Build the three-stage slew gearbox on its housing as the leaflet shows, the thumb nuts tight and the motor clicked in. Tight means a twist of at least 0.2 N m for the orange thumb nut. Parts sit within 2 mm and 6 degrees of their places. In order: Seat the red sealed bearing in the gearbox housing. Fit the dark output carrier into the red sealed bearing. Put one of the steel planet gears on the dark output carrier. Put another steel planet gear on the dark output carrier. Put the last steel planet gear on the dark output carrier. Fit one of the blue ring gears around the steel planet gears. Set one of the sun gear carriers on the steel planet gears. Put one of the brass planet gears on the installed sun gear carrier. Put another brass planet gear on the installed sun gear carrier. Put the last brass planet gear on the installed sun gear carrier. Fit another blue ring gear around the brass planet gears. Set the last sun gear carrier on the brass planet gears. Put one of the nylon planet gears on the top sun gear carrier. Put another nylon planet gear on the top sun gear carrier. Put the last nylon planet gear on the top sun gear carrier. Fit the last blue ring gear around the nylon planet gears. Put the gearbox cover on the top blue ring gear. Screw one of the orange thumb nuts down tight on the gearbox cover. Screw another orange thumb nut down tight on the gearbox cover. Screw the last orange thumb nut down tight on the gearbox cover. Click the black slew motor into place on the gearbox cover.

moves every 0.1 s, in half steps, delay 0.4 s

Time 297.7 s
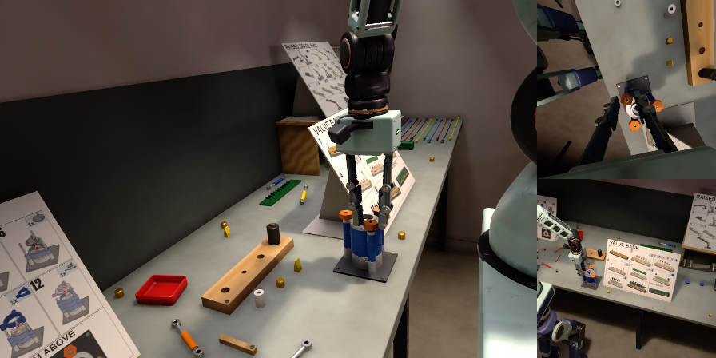C518 R536570398499600499415500553033e545430347

hold
hold
hold
R500500500500524500500
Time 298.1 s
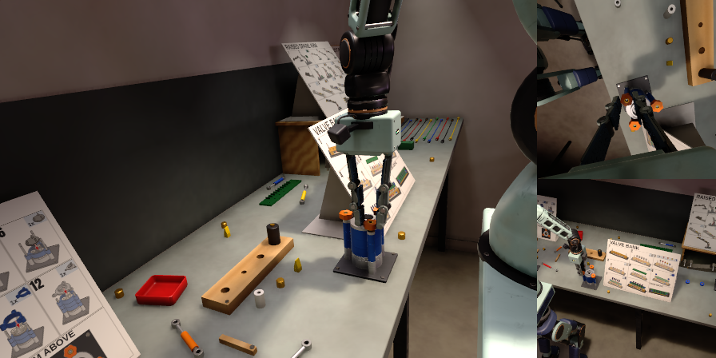C518 R536570398499600499415500553025e545430347

R500500500500568500500e483502496
R500500500500598500500
R500500500500606500500
R502500499500608500500
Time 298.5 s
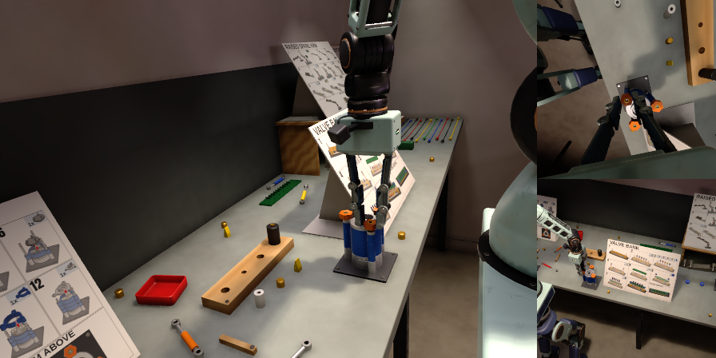C518 R536570398499600499416500555025e545430347

R502500499500608500500
R502500499500608500500
R502500499500608500500e468508490
R502500499499608498500
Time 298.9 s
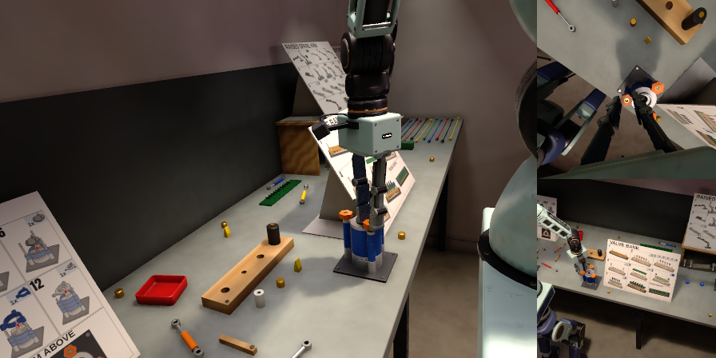C518 R535570398499600499472500596025e542431346

R502500499499608498500
R502500499500608500500
R502500499500608500500
R501500497500608500500e453518485
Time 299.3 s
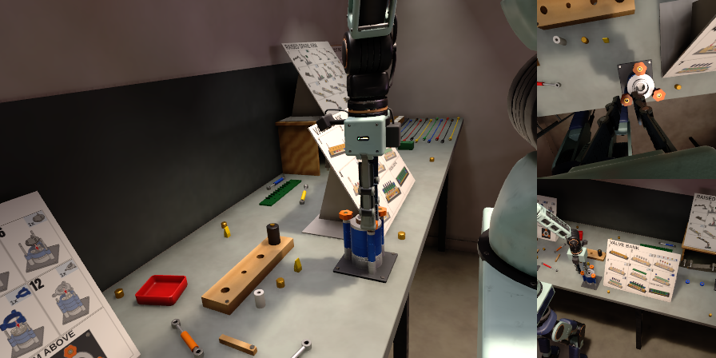C518 R535571398498600500550501586025e537432344

R501500497500608500500
R501500497500608500500
R501500497498606501500
R501500497500608500500e437536485
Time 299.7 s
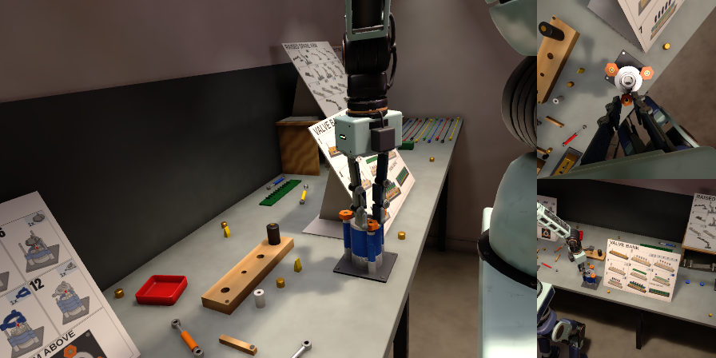C518 R535571398499600500597501523025e529434342

R501500497500608500500
R501500497500610500500
R499500498500606500500
R499500498500608500500e439550486
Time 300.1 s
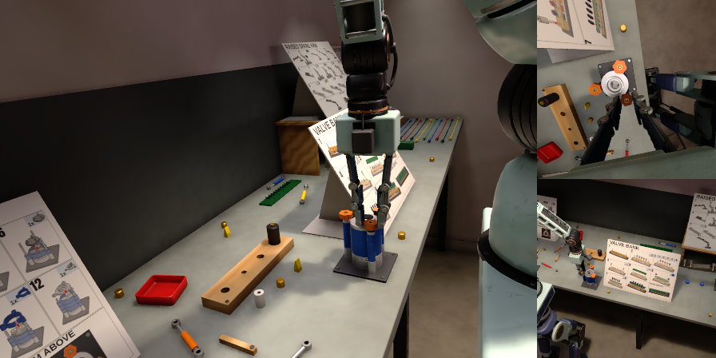C518 R535571398499600499584501446025e518438339

R499500498500608500500
R499500498500608500500
R499500498500608500500
R499500498500608500500e454554491
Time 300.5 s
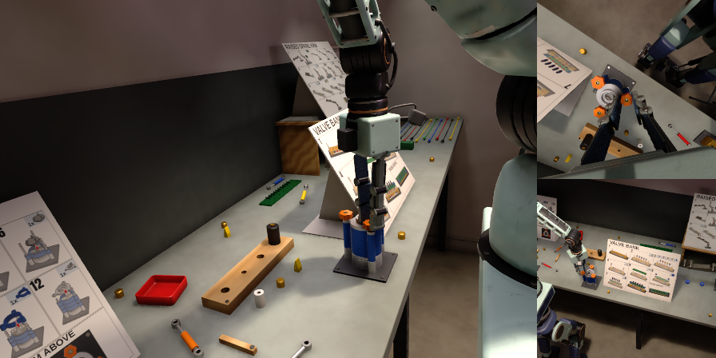C518 R535571398499600499519500402025e506447336

R500500500500608500500
R500500500500584500500
R500500500499542498500
hold
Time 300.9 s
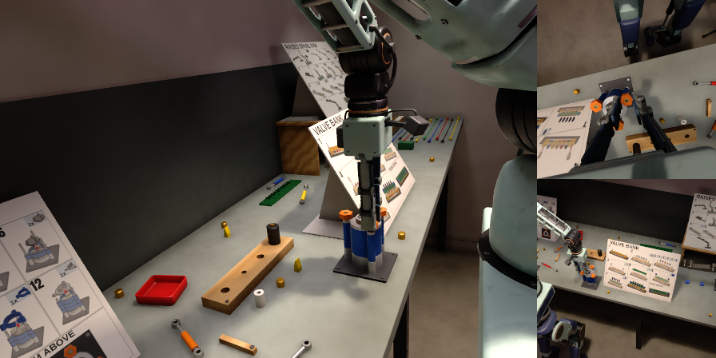C518 R535571398499600499442499418025e495457334

hold
R500500500502500499500
hold
hold
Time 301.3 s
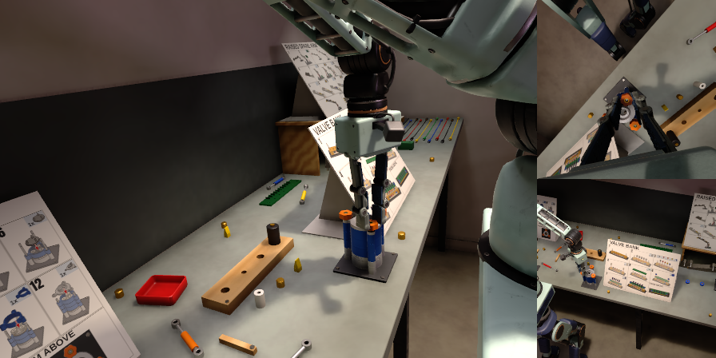C518 R535571398499600499411498455025e489465333

R500500500500500500510
R500500500500500500508
hold
hold
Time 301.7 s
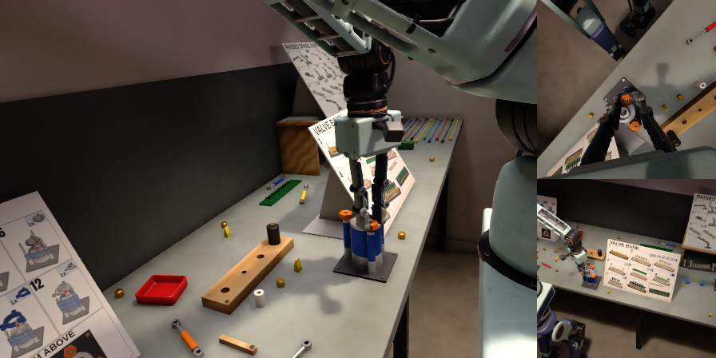C518 R535571398499600499411499455025e489465333

R500500500500476500500
R500500500500432500500
R502500499500402500500e530460503
R501500502500392500500
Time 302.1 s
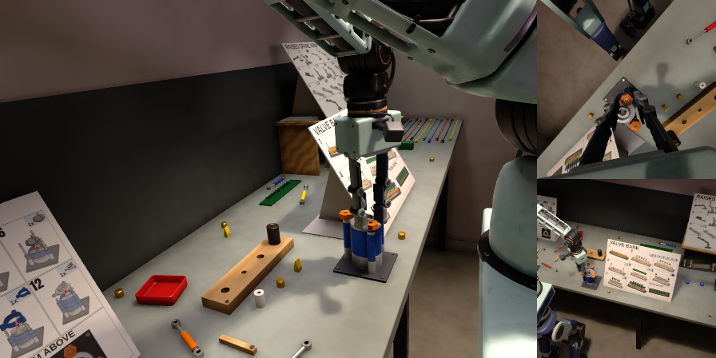C518 R535571398499600499411499455033e489465333

R501500502500394500500
R500498500500394500500
R499498498500392500500
R500500500500392500500e547458508
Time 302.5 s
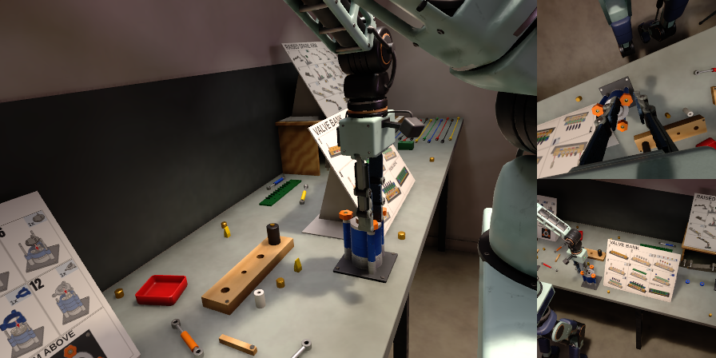C518 R535571398499600499446499416033e493460333

R501500502499392498500
R500500500499392498500
R498500501500394500500
R500500500500392500500
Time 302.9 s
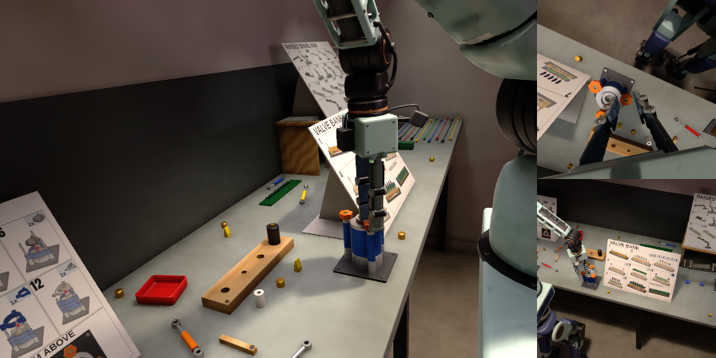C518 R535571398499600499523500403033e503449335

R500498500500392500500e553470514
R500498500500394500500
R499500498500394500500
R500500500500392500500
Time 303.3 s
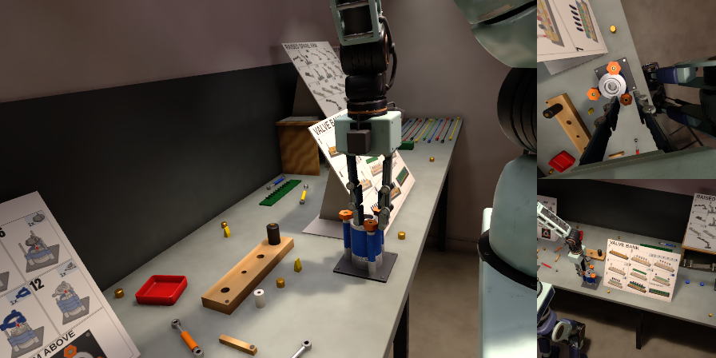C518 R535571398499600499586500449033e515441338

R500500500500392500500e538488512
R498500501499394498500
R499500498499392498500
R500500500500394500500
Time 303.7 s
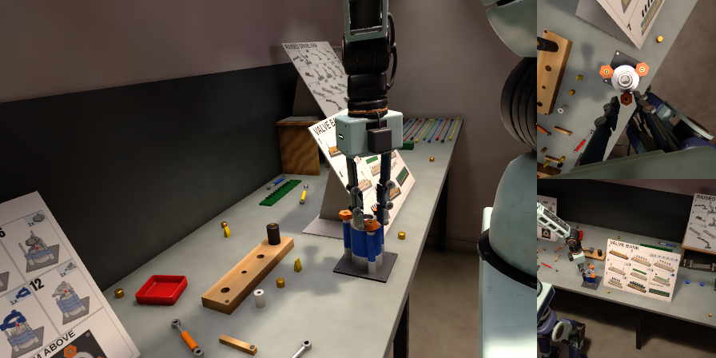C518 R535571398499600500596501527033e527435341

R500500500500392500500
R500500500500392500500
R500500500500394500500e519498507
R500500500500394500500
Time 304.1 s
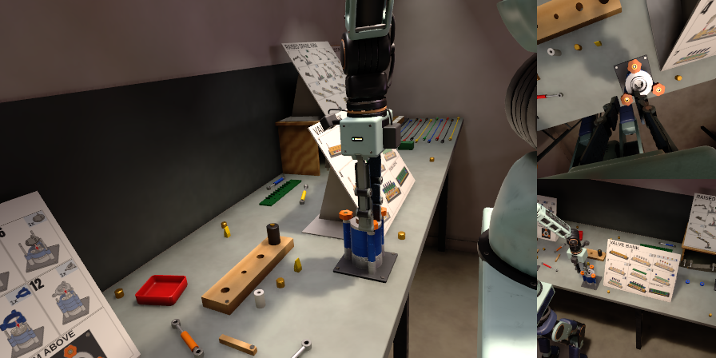C518 R535571398499600499547501588033e535432344

R499500498500392500500
R500500500500392500500
R500500500500418500500
R500500500500458500500
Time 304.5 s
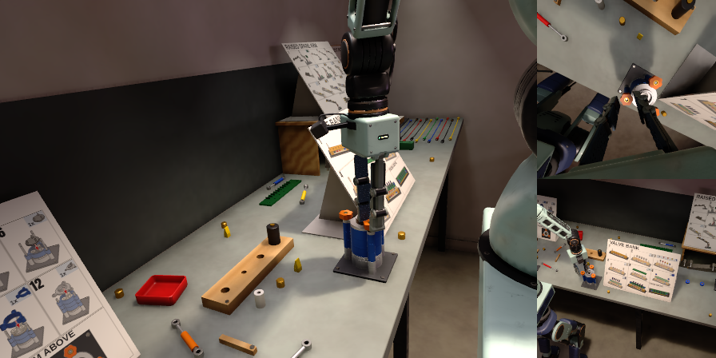C518 R536571398499600499469500595033e541431346

hold
hold
R500500500500502500477
hold
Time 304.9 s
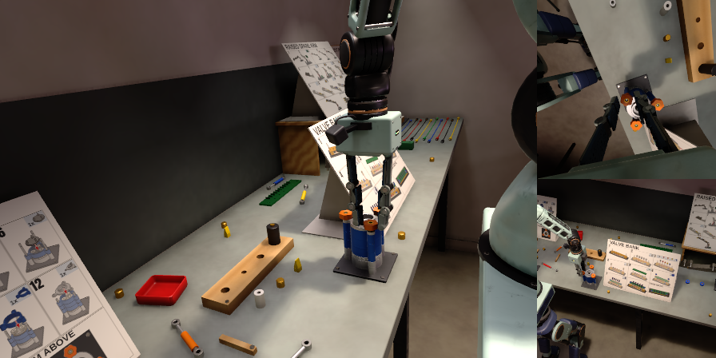C518 R536571398499600499416500555033e544430347

hold
hold
R500500500500506500500
R500500500500544500500
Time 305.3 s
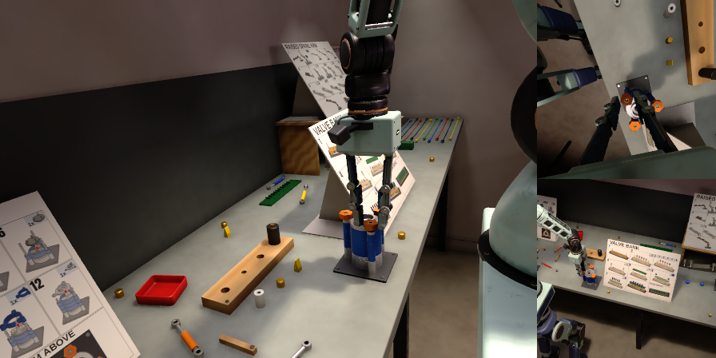C518 R536571398499600499416500554026e545430347

R500500500500586500500
R500500500500606500500e477504493
R500500500500608500500
R500500500500608500500
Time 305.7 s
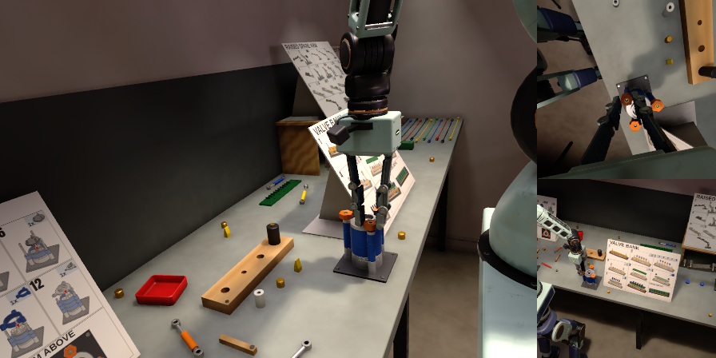C518 R536571398499600499419500558025e545430347

R502500499500608500500
R502500499500608500500
R502500499500608500500e468508490
R502500499500606500500
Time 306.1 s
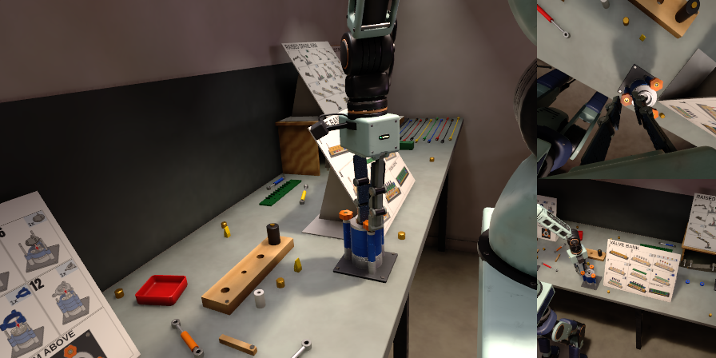C518 R535571398499600499482500598025e541431346

R502500499500608500500
R502500499500608500500
R502500499500608500500e454518486
R502500499500608500500
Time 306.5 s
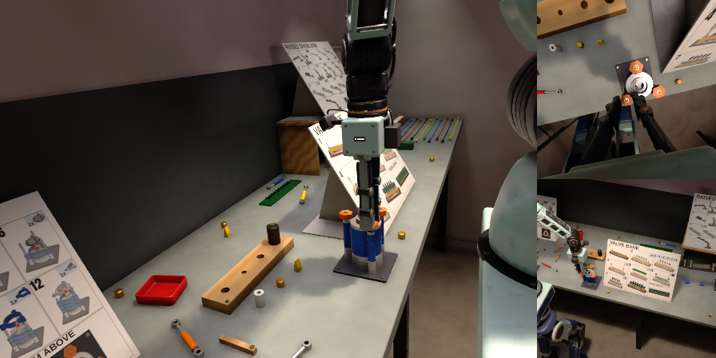C518 R535571398499600500559501581025e536432344

R502500499500608500500
R501500497500608500500
R501500497500608500500e438532484
R501500497500608500500
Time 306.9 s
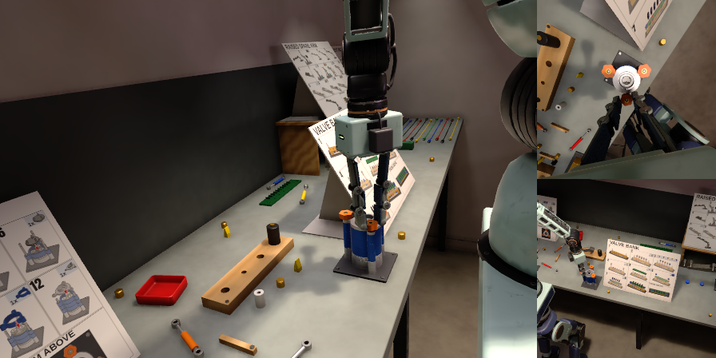C518 R535571398499600500599501513025e528434341

R499500498500606500500
R499500498500610500500
R499500498500608500500e440548488
R499500498500606500500
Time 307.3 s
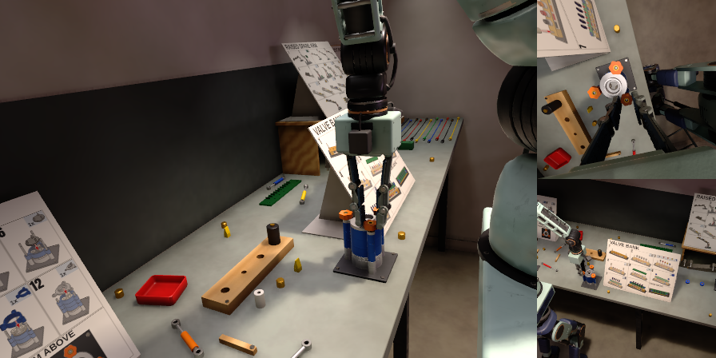C518 R535571398499600500578501438025e516440338

R499500498500608500500
R499500498500608500500
R500500500500606500500e453554492
R500500500500606500500
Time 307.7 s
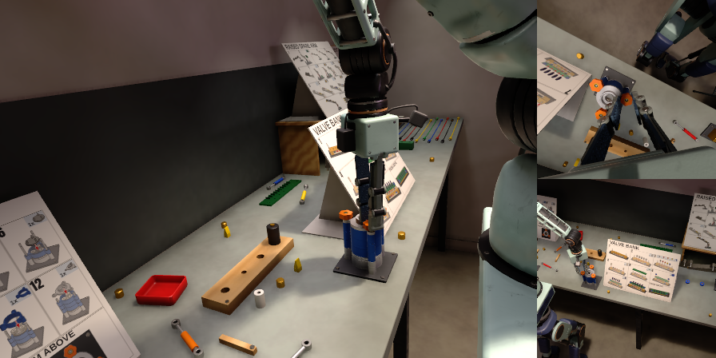C518 R535571398499600499509500400025e504449335

R500500500502602499500
R500500500502564499500
R500500500499524498500
hold
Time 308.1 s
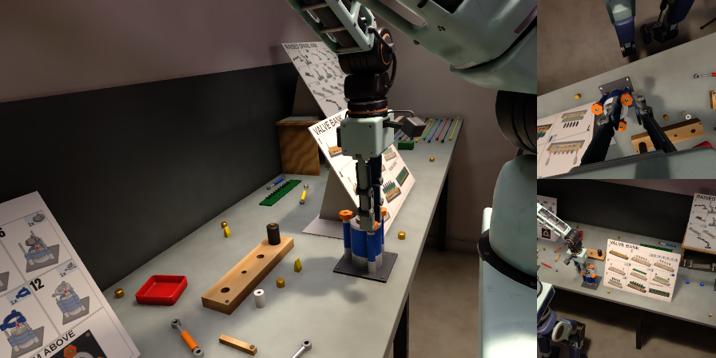C518 R535571398499600499434499424025e493459334

hold
R500500500502500499510
R500500500502500499508
hold
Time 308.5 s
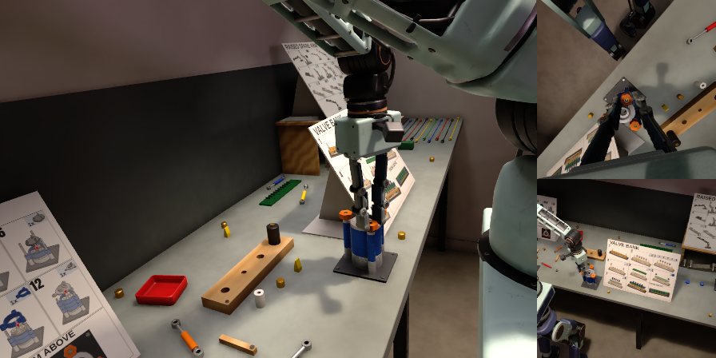C518 R535571398499600499411499455025e489465333

hold
R500500500500492500500
R500500500500454500500
R500500500498414501500e526464505
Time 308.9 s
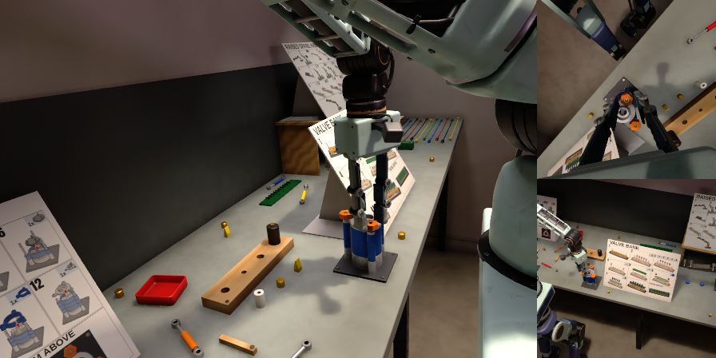C518 R535571398500600499410499455033e488466333

R502500499498396501500
R500500500500394500500
R500500500500392500500
R500500500500390500500e544454510
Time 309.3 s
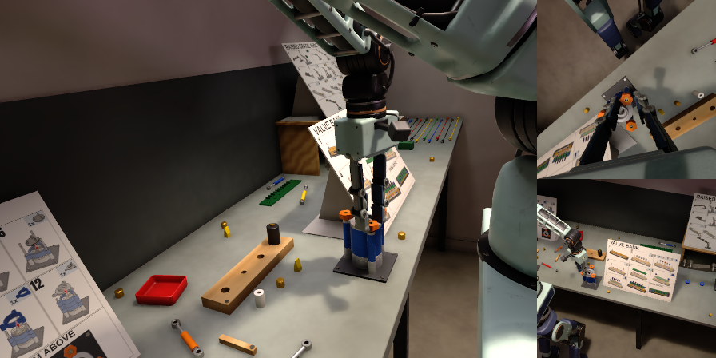C518 R535571398499600499423499436033e490464333

R500500500499392498500
R500500500499394498500
R498500501500392500500
R498500501500392500500
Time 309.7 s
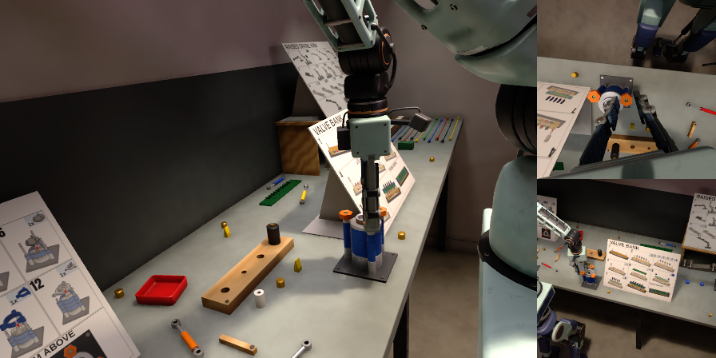C518 R535571398499600499493499400033e499453334

R500500500500392500500e555468513
R500500500499392498500
R500500500499392498500
R500498500500394500500
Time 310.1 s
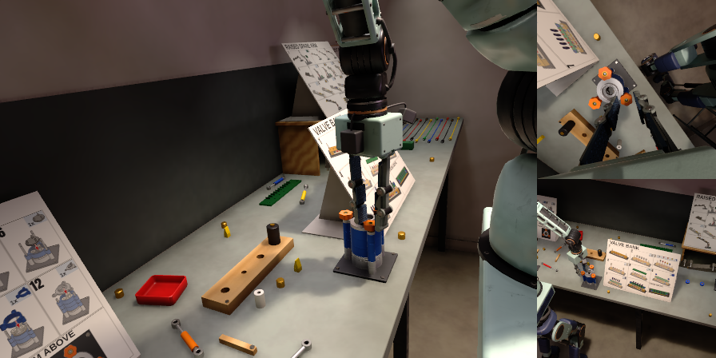C518 R535571398499600500567500426033e510444337

R500498500498392501500
R500500500500394500500e539486513
R500500500500392500500
R499500498499392498500
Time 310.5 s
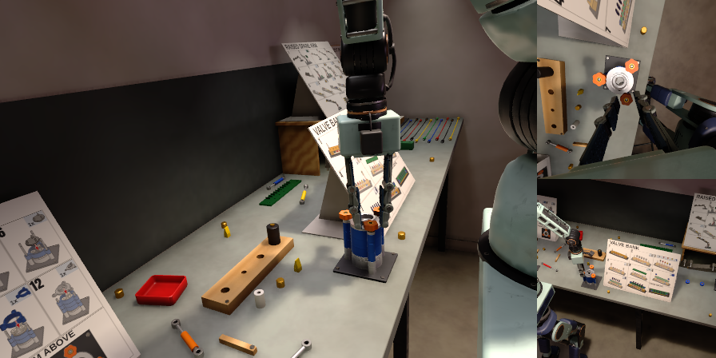C518 R535571398500600500600500498033e522437340

R500500500500392500500
R500500500500394500500
R500500500500394500500
R500500500500392500500e518496506
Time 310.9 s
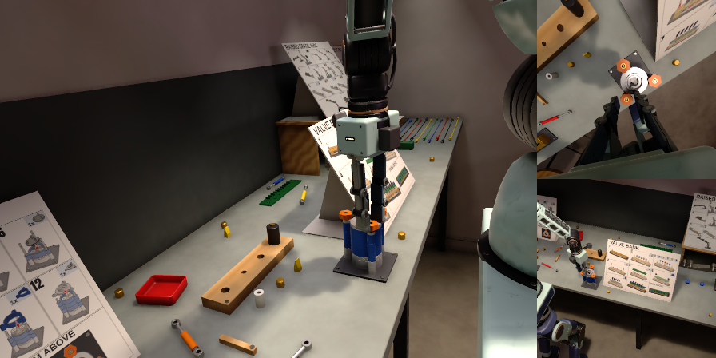C518 R535571398499600499571501571033e532433343

R500500500500392500500
R499500498500394500500
R500500500500392500500
R500500500500400500500
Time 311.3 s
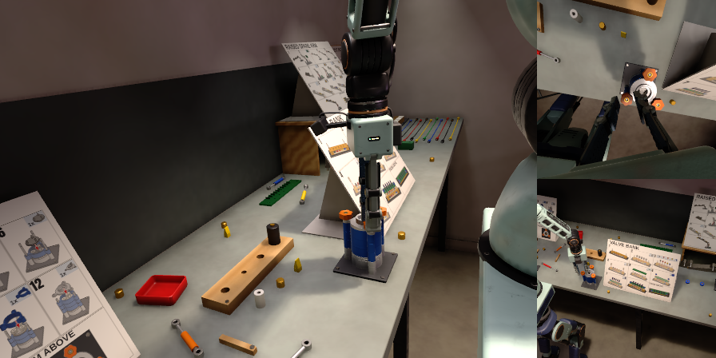C518 R535571398499600499498501600033e539431345

R500500500500436500500
hold
hold
hold
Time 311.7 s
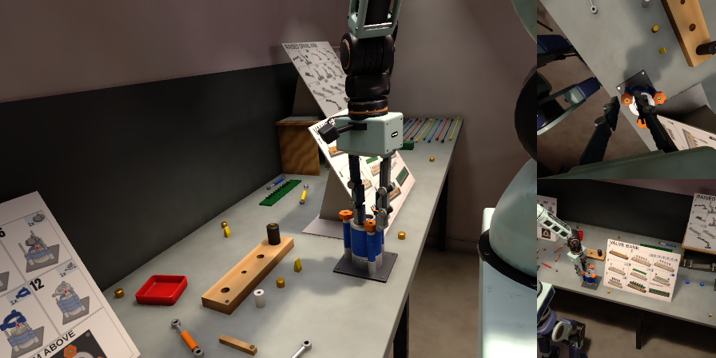C518 R536571398499600499427500568033e543430347

R500500500500500500477
hold
hold
hold
hold
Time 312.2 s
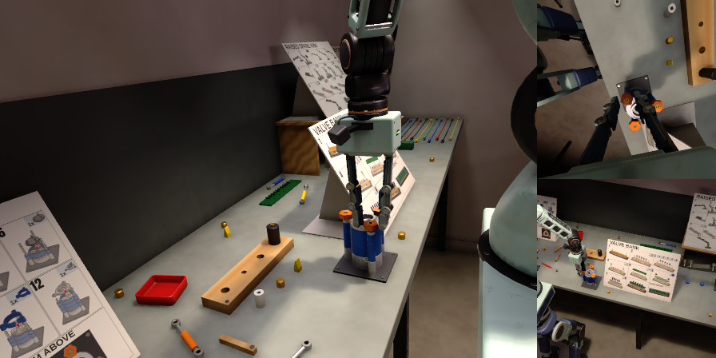C518 R536571398499600499416500554033e545430347

hold
R500500500500524500500
R500500500500568500500
R500500500500598500500
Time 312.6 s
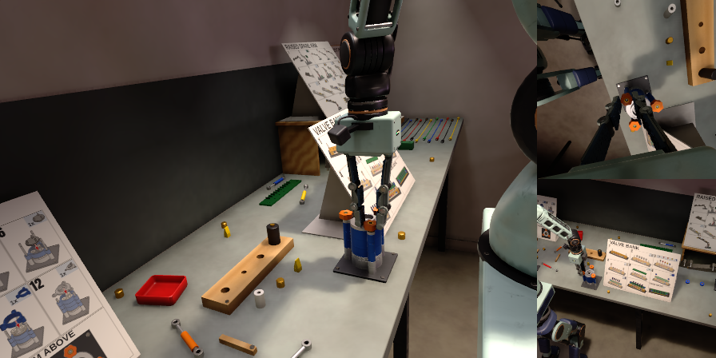C518 R536571398499600499415500553025e545430347

R500500500500606500500e476504491
R500500500500606500500
R500500500500608500500
R502500499500608500500
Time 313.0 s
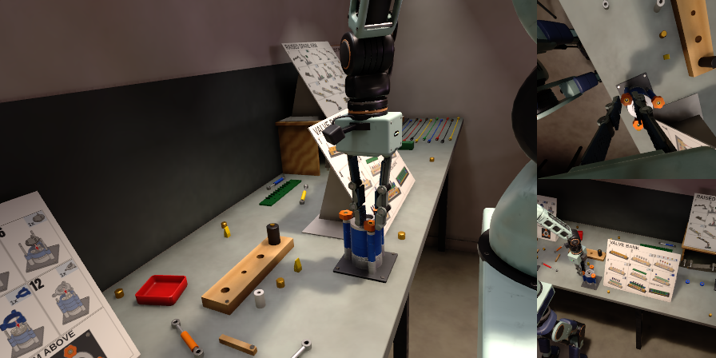C518 R536571398499600499430500571025e544430347

R502500499500606500500
R502500499500608500500e468508490
R502500499500608500500
R502500499500608500500
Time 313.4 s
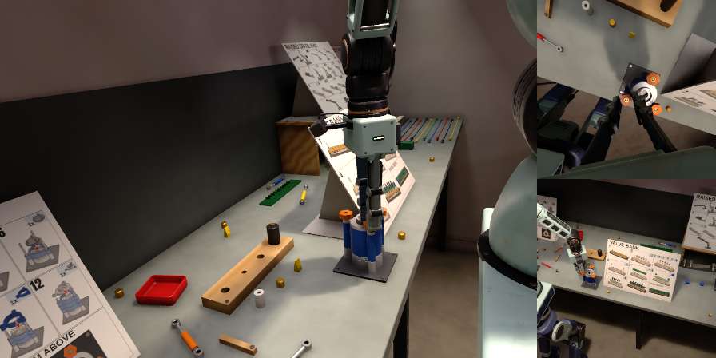C518 R535571398499600499503501600025e539431345

R502500499500608500500
R502500499500608500500e451520486
R502500499500608500500
R502500499500608500500
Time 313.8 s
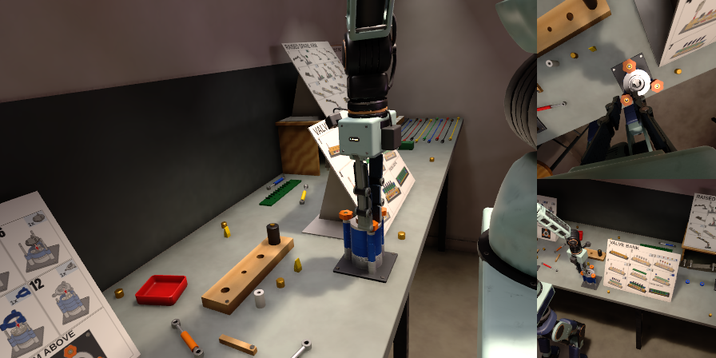C518 R535571398499600500574501568025e533433343

R502500499500608500500
R501500497500608500500e438534484
R499500498500608500500
R499500498500606500500
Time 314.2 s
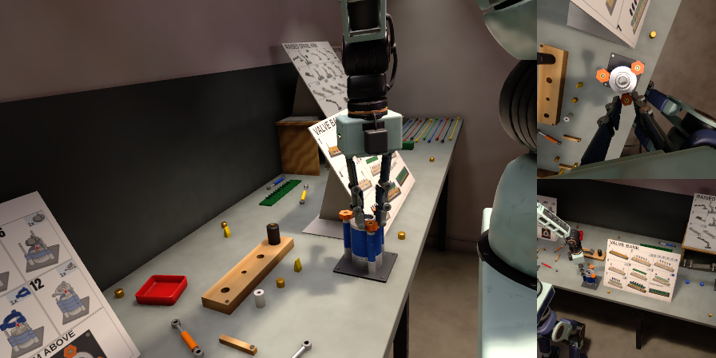C518 R535571398499600500600501493025e523436340

R499500498500606500500
R499500498500608500500e440550488
R499500498500608500500
R500500500500608500500
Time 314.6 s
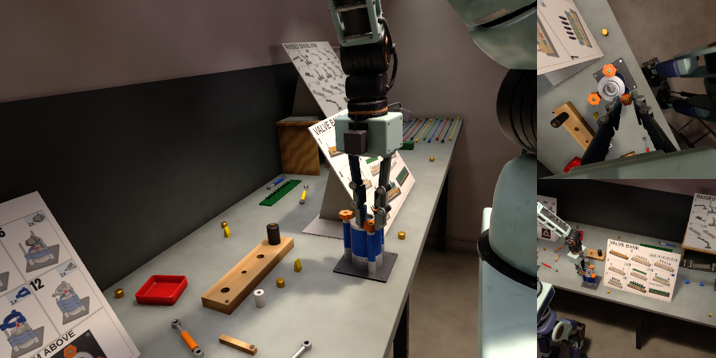C518 R535571398499600500563500423025e511443337

R500500500500608500500
R500500500500608500500e455554493
R500500500500606500500
R500500500501582497500
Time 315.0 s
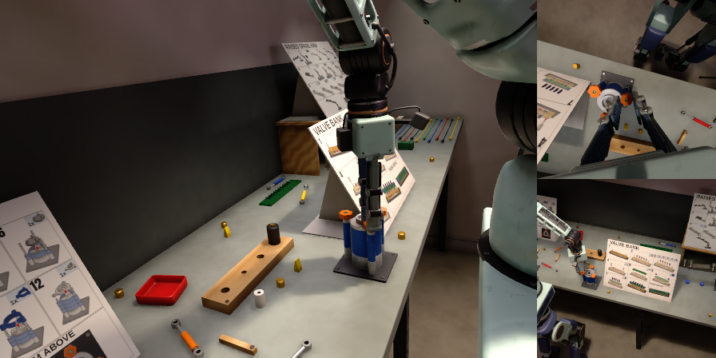C518 R535571398499600499488499401025e499453335

R500500500501540497500
hold
hold
R500500500500500500510
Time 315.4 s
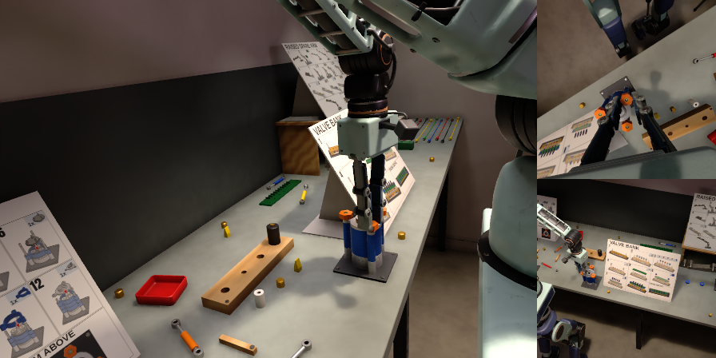C518 R535571398498600499420498440025e490463334

R500500500500500500508
hold
hold
R500500500500492500500
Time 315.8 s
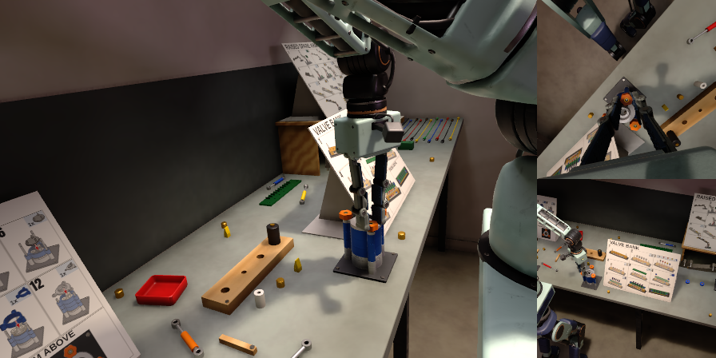C518 R535571398499600499411499455025e488466333

R500500500500456500500
R502500499500418500500e524466501
R502500499500400500500
R497500502500396500500
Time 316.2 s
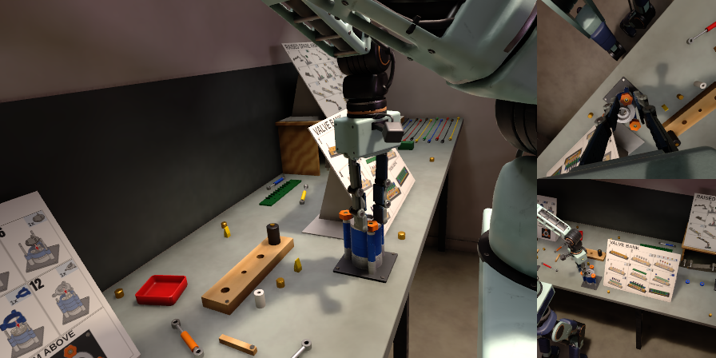C518 R535571398499600499411499455033e489466333

R498502501499394498500
R500500500500394500500e543456509
R498500501498396501500
R498500501499398498500
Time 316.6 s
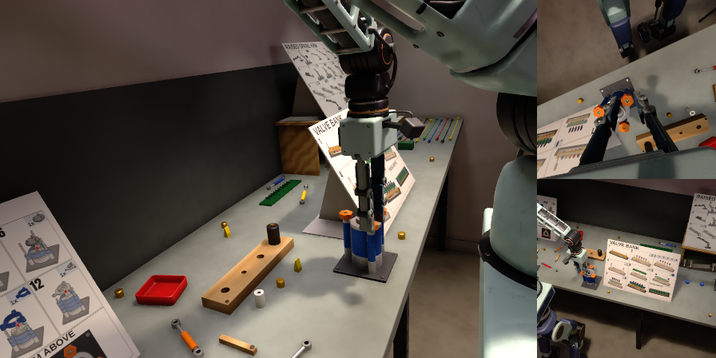C518 R535571398499600500443499418033e493459334

R500500500500396500500
R500500500500394500500
R500500500500396500500e553466514
R499500498499396498500
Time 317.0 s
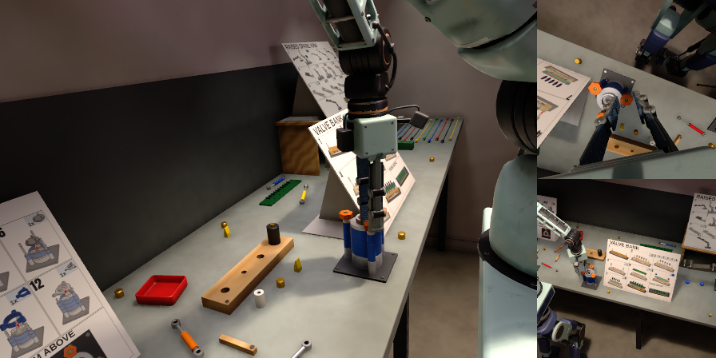C518 R535571398499600499518500402033e503449335

R500500500499398498500
R500500500500396500500
R500500500498396501500e548480513
R500498500500396500500
